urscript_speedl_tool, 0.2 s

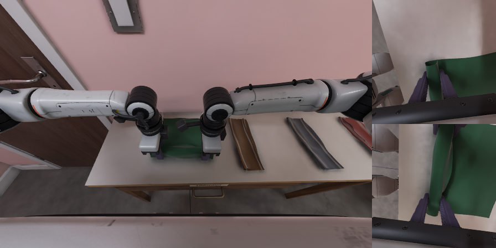R 72 454 210, 0 100 0, 2 0 100, 30. L -99 454 213, 0 100 0, 1 0 100, 30. Base. Head 0 52. Camera 1272, 0 79 61, 100 0 0

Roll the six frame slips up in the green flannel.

speedl(in_tool([-0.005, -0.030, -0.001, 0.00, 0.00, 0.00]), a=5) # right
rq_move(201) # right
speedl(in_tool([-0.002, -0.037, -0.001, 0.00, 0.00, 0.00]), a=5) # left
rq_move(201) # left
set_base([0.000, 0.000, 0.00])
set_head([0.00, 0.00])
